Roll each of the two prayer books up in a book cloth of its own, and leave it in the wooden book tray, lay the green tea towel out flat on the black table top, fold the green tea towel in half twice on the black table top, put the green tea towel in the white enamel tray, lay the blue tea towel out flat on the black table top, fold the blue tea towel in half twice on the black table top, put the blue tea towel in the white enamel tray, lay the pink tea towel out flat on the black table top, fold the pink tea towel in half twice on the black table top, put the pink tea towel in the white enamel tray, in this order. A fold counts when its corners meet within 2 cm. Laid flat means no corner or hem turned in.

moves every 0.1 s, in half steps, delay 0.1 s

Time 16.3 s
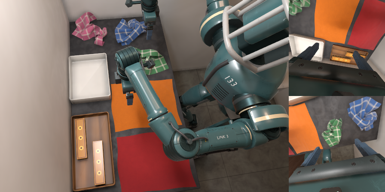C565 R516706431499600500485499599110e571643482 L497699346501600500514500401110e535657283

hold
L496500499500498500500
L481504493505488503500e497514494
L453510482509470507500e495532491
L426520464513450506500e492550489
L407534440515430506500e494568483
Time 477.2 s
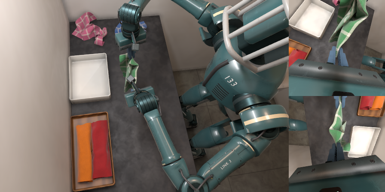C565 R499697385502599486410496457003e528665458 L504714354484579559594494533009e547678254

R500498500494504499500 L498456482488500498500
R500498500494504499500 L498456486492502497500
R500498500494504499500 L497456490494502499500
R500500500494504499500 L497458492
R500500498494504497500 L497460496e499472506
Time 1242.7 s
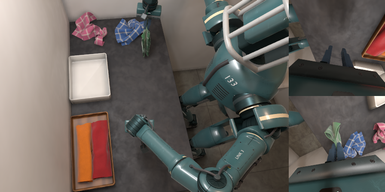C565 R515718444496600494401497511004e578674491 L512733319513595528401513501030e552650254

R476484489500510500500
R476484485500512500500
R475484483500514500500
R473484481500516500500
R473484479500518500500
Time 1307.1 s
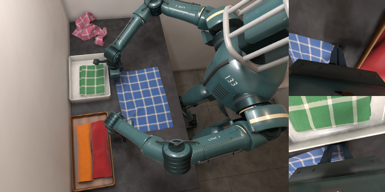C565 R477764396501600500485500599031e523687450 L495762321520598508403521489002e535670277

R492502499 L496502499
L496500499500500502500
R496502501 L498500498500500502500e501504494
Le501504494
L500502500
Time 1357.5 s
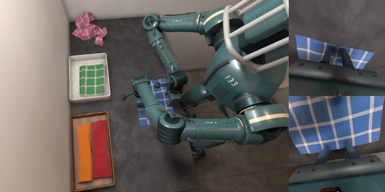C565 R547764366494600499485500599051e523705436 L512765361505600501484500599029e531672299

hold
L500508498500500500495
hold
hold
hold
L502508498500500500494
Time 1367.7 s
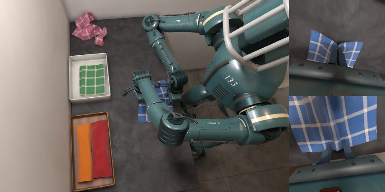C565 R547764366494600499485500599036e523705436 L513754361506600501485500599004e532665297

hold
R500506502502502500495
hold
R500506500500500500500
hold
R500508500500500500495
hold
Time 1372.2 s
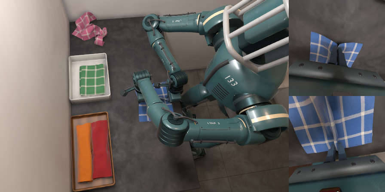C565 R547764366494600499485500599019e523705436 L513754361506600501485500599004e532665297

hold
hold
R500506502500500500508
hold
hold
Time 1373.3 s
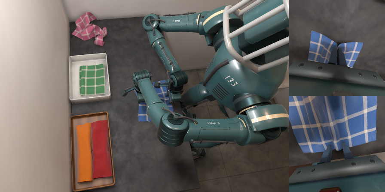C565 R547764366494600499485501599032e523705436 L513754361506600501485500599004e532665297

hold
hold
hold
R498506502500502500507
hold
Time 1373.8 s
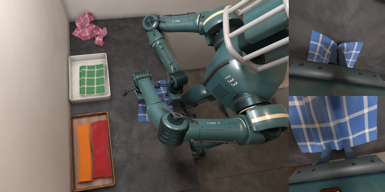C565 R547764366494600499485500599046e523705436 L513754361506600501485500599004e532665297

hold
R500506500
R500506500500500502504
hold
hold
hold
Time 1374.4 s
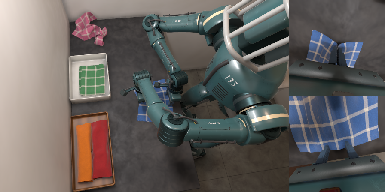C565 R547764366493600499485500599050e523706436 L513754361506600501485500599004e532665297

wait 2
L500504500
L498508500
L498512500
L498512498
L498514498
L498514500
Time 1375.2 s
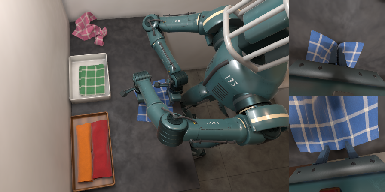C565 R547764366493600499485500599050e523706436 L513757361506600500485500599004e531667297

L498514500
L498512500
L498510500
L498508500
hold
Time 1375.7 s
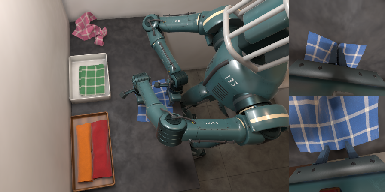C565 R547764366493600499485500599050e523706436 L512760361506600501484500599004e531669298

hold
hold
R500500502
R500496502500500500493
R500494500
R500492498
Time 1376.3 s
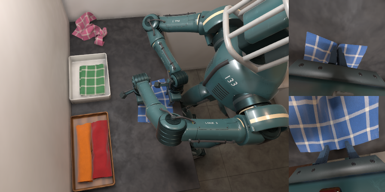C565 R547763366494600499485500599045e523705436 L512761361506600501485500599004e531669298

hold
hold
R500500500500500500494
hold
hold
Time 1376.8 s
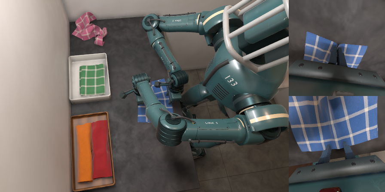C565 R547762366493600499485500599037e523705436 L512760361506600501485500599004e531669298

R500504500
R500506500
hold
R500502500
hold
hold
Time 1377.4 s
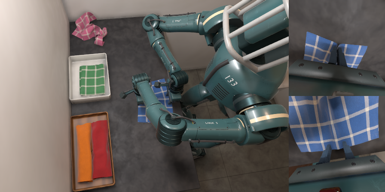C565 R547763366493600499485500599037e523705436 L512760361506600501485500599004e531669298

hold
R500502500
R500506500
R500506500
R500506500
R498508500
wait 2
L500498500
L500494500
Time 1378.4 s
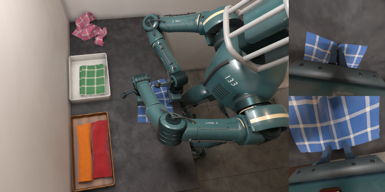C565 R547764366494600499485500599036e523706436 L512760361506600501485500599004e531669298

L500488500
R500506500500500500500 L502486500
L502486500
L502488500
L502488500
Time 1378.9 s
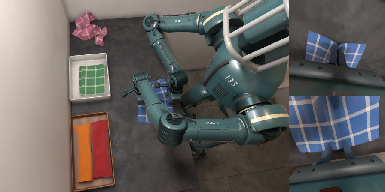C565 R547764366494600499485500599036e523706436 L513757361506600501485500599004e531667297

L500488500
L500490500
L500492500
hold
L500498500
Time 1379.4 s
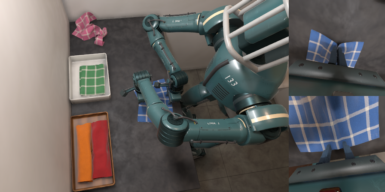C565 R547764366494600499485500599036e523706436 L513755361506600501484500599004e532665297

hold
hold
R500508500500500500495
hold
R500506500
hold
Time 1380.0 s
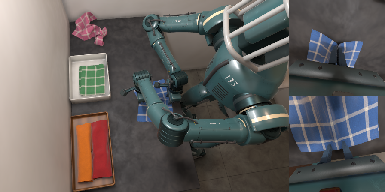C565 R547764366494600499485500599032e523706436 L513754361506600501485500599004e532665297

R500506500500500500494
hold
hold
R500508502
R500506502500500500495
hold
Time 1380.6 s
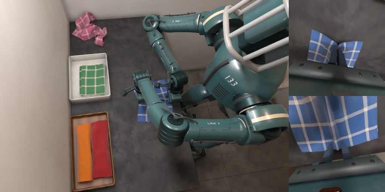C565 R547764366494600499485500599022e523706436 L513754361506600501485500599004e532665297

hold
R500508500
R500508500502500500494
R500506502
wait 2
R500506500500500500495
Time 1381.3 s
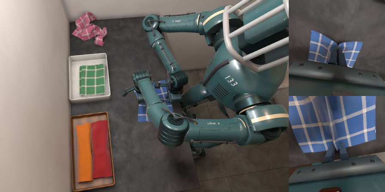C565 R547764366493600499485500599016e523706436 L513755361506600501485500599004e532665297

hold
R500508502500500500497
hold
R500506502500500498497
hold
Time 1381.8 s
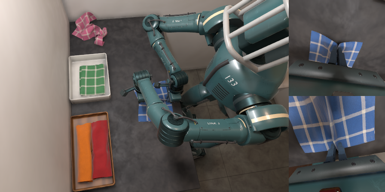C565 R547764366494600499485500599007e523706436 L513754361506600501485500599004e532665297

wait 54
R500504500
R500502500500502500503
hold
hold
hold
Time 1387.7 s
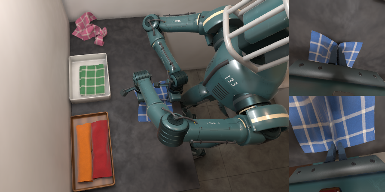C565 R547764366494600499485500599010e523706436 L513754361506600501485500599004e532665297

hold
hold
R500502500502500500495
R500502500502500500495
R500502500500500500500
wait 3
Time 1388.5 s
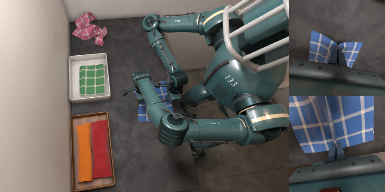C565 R547764366494600499485500599004e523706436 L513754361506600501485500599004e532665297

R500502500500500500490
hold
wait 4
R500504500500500498510
hold
R500502502500500500500
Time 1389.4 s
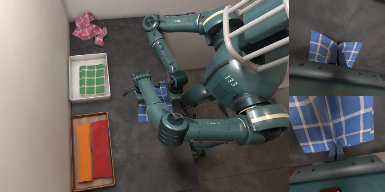C565 R546764366494600499485500599008e523706436 L513754361506600501485500599004e532665297

R500498502
R500496500
R500492500500500500503
R500488500
R500486500
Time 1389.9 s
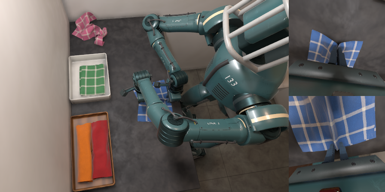C565 R547762366494600499485500599015e523705436 L513754361506600501485500599004e532665297

R500488502
R500490502500500500507
R500494502
R500498502500500500509
R500500502
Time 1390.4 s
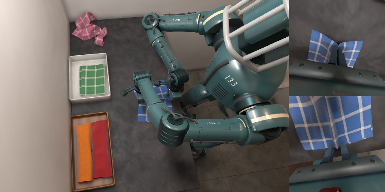C565 R547760366494600499485500599026e523704436 L513754361506600501485500599004e532665297

R499498504500500500510
R499498504
R501500504500500500509
R501500504
R501500504500500500505
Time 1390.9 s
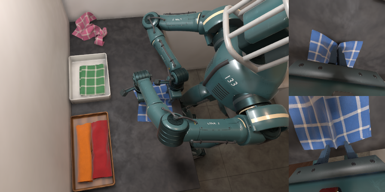C565 R547760367494600499485500599049e523704438 L513754361506600501485500599004e532665297

R499500504
hold
hold
hold
R500500498
R499500494500500500495
